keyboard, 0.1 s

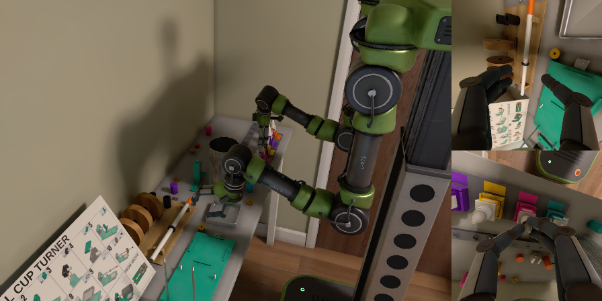R 169 855 1440, 0 99 -11, 5 -11 -99, 4, tips 0 -11 145, 12 8 146, -12 10 146. L -61 822 966, -68 71 21, 67 71 -21, 47, tips 0 33 145, 12 -31 147, -12 -31 147. Base. Camera 1751, 1 53 85, 100 -2 0

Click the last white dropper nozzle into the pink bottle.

R> x4
